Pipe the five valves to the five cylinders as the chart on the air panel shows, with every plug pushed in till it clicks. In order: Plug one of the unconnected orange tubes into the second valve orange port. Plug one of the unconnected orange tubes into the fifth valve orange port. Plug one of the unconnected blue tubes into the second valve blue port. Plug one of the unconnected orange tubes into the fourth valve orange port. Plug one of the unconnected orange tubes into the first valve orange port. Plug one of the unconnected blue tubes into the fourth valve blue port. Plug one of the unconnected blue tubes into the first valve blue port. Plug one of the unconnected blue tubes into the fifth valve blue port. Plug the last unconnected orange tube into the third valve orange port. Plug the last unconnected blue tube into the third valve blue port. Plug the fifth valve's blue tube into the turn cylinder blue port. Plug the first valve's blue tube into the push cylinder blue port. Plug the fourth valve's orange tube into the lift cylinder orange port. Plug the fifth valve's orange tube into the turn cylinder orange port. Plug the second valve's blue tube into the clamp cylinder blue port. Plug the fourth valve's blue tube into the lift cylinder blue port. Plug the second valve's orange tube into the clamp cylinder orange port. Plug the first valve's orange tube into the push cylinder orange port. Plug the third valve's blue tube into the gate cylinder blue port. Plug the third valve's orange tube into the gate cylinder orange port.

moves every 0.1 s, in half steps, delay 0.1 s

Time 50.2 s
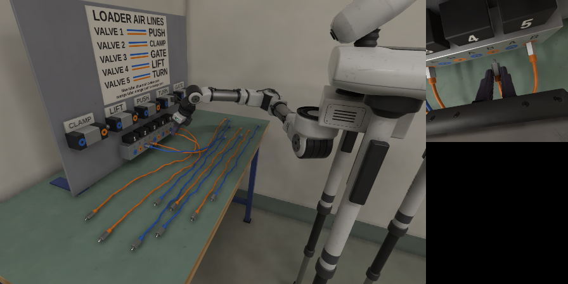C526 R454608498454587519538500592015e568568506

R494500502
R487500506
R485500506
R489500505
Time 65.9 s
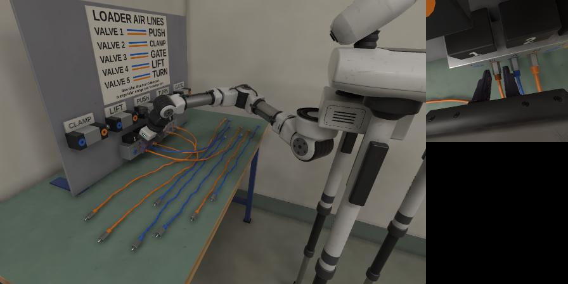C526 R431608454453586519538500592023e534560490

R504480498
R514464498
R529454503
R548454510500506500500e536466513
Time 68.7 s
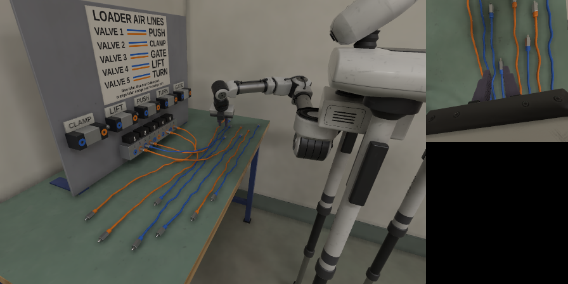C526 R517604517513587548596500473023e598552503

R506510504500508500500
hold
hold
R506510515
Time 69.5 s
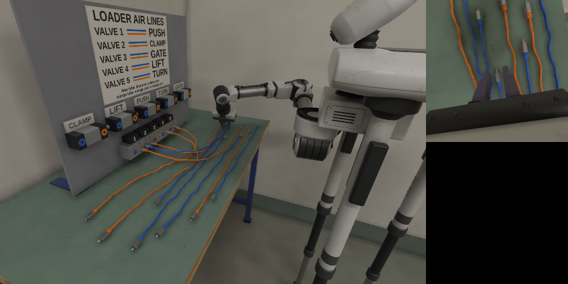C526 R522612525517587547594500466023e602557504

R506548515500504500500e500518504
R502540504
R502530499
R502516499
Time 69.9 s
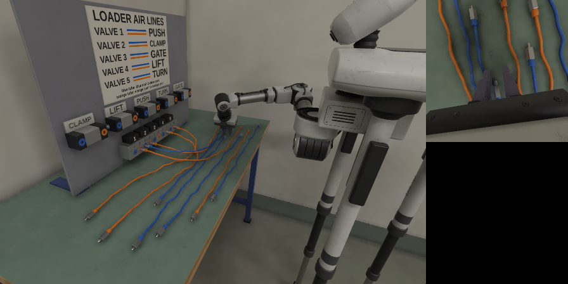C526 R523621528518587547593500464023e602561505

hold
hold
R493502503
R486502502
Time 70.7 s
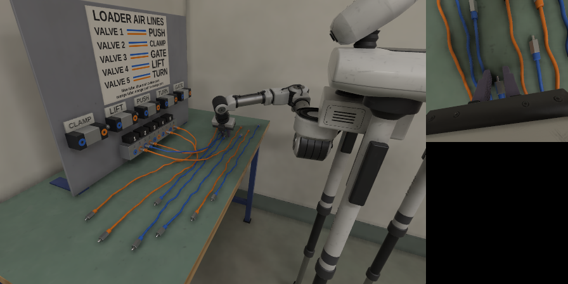C526 R520622525518586547593500464023e598561506

R486502469498500501500e483496501
R489502474
R492502482
R495504489
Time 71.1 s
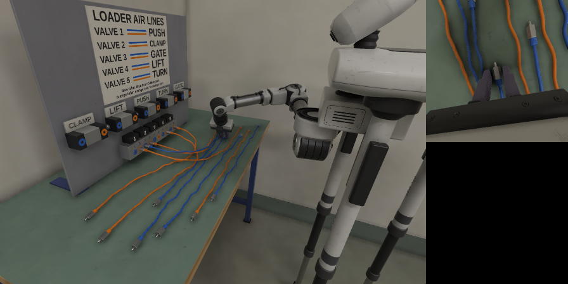C526 R518622520518586547593501464023e596561506

hold
hold
R498504496497500499478
hold
hold
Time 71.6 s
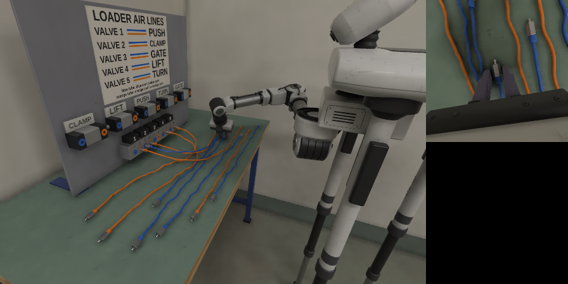C526 R518622519518586547593500463022e595561506

hold
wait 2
R503500501
R501488502
R496474502500496500500
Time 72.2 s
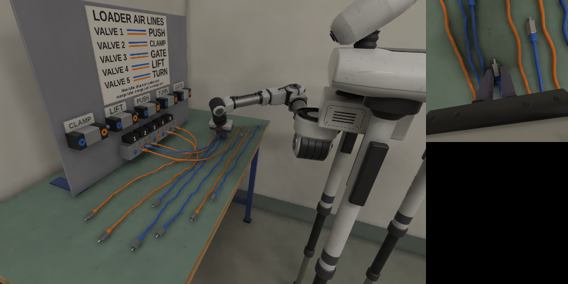C526 R518622519518587547593500464015e595561506

R488462498500486500500
R482456495500476500500
R472454490500470500500e501472493
R463454485500466500500
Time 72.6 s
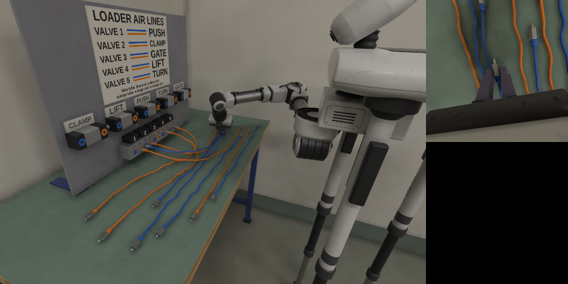C526 R515614518512587548597500475015e596557505

R456458480500462500500
R454464479501462502500
R450472476499462503500
R448476475500462500500
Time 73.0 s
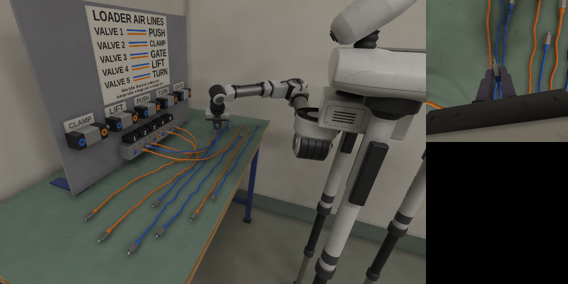C526 R506605514499586550600500502015e594554504

R445480474500462500500e476494500
R444484472500464500500e476494500
R443486470498464501500e477500501
R443488470498462501500e475504502
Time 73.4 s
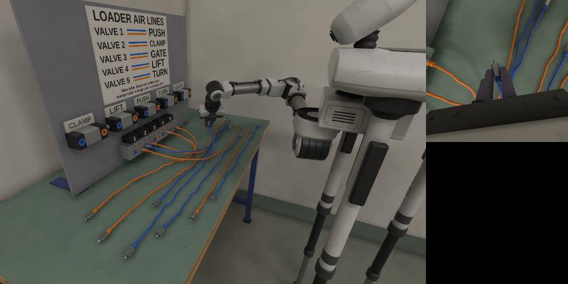C526 R494601508486587548596500529015e588553504

R443492470500462500500
R443494470501462502500
R443494470501464502500
R443492470500464500500
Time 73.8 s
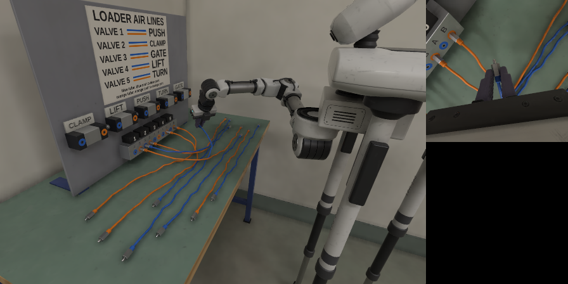C526 R482600502473587542584500554015e582555505

R443494468498462501500e470508500
R445496469498462501500e471508499
R445498469500462500500e470512500
R443500470500462500500e465516500
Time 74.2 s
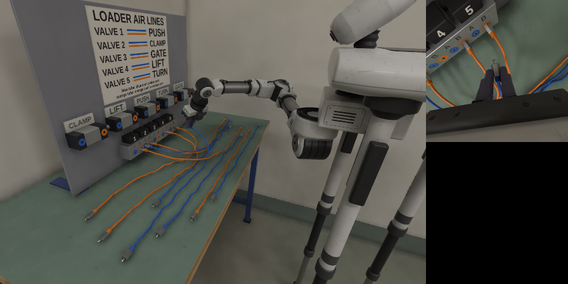C526 R470598496463587533566500575015e575557505

R442506473500464500500e465520500
R447516477499466503500e467522499
R451526482499470503500e470528500
R458530490500480500500e474526500
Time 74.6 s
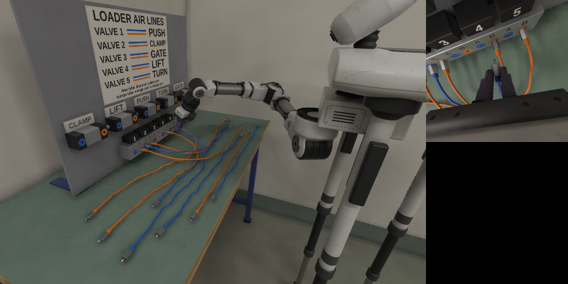C526 R458600491455587522545500590015e568562505

R468532496500490500500e478518499
R479528502e484512498
R486520504e491510500
R491514504e491510500
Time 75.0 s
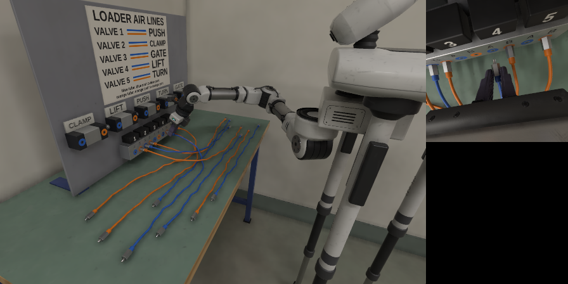C526 R452607490454587519538500592015e564565505

hold
hold
hold
hold
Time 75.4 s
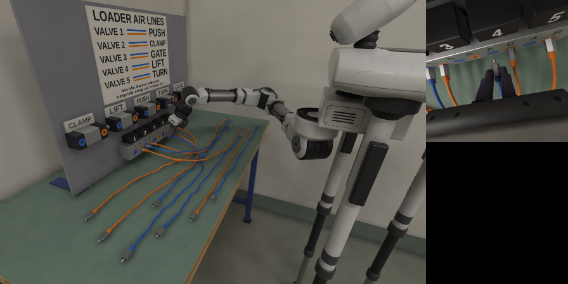C526 R451608490454587519538500592015e564566505

R494500502
R489500505
R487500506
R489500505
R489500505
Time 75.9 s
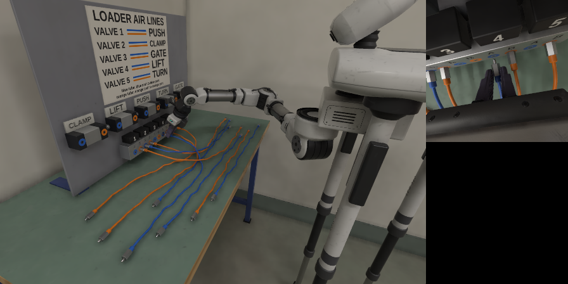C526 R449608491454587519538500592015e562566504

R489502505
R487502506
R485504506
R483504507
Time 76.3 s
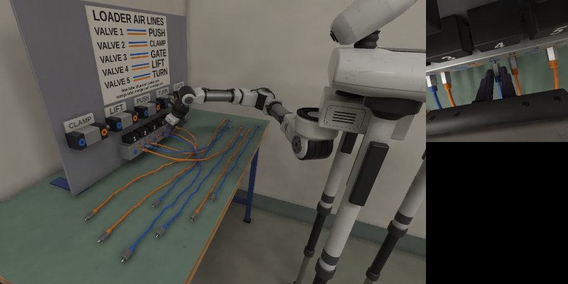C526 R447608492454587519538500592015e560567504

R482504508
R485504506
hold
hold
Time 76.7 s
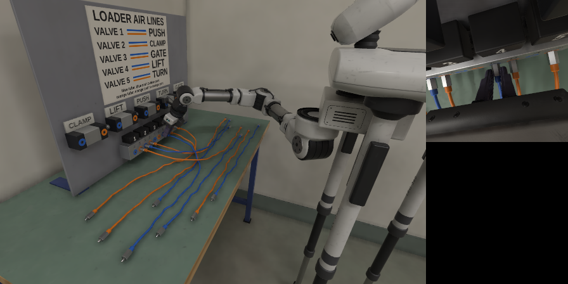C526 R446608493455587519538500592015e559567503

R496502502
R502502499
R504500498
hold
hold
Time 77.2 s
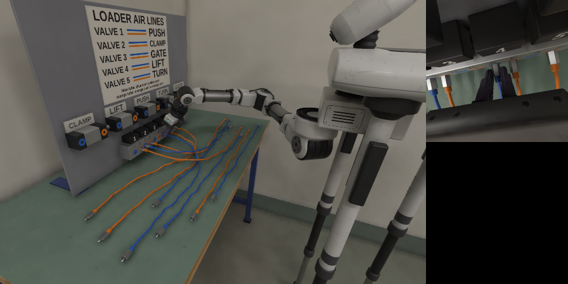C526 R446608493453586519539500592015e560567504

R504500498500500500514
R504500498500500500508
hold
R504500498499500498500
hold
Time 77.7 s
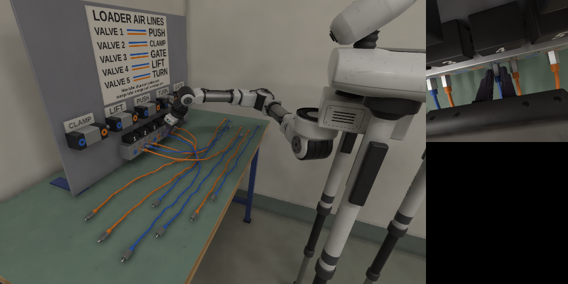C526 R447608492453586519539500592025e560567504

hold
R499494498
R501480497e501482497
R509466490
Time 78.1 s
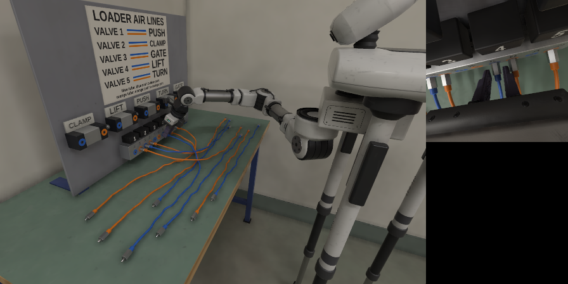C526 R447607492454587519539500592023e560566504

R517456479
R524456464500494500500
R529460446500486500500
R533470429500476500500e520484502
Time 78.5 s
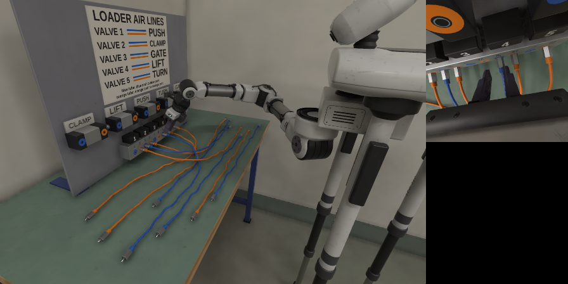C526 R451598486453587518536500593023e563561504

R529482422500468500500
R523490416500462500500
R517496414497460499500
R512496412497462499500e488506498
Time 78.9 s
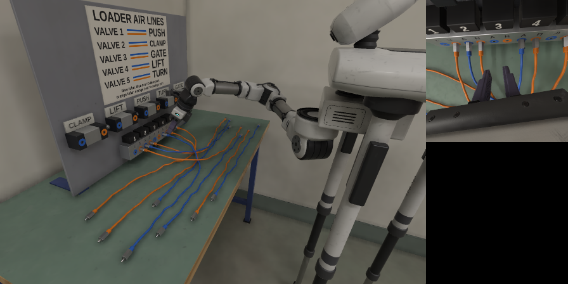C526 R456595469450586507513500599023e564562504

R508498412500462500500
R505498411500460500500
R505500411500460500500
R502500410499462498500e463506490
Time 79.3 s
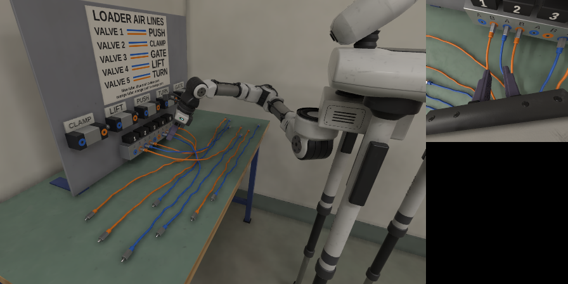C526 R458594451451587492484500599023e559564503

R500498410497462499500e460504487
R500498410498462501500
R500500410498462501500
R500502410500462500500
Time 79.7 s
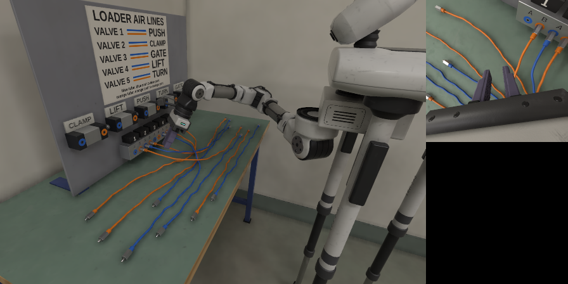C526 R458594432455587479458500591023e550566500

R499506411500462500500e448510477
R501510412500462500500e449508474
R502512414500462500500e445512469
R502516414500462500500e445520469
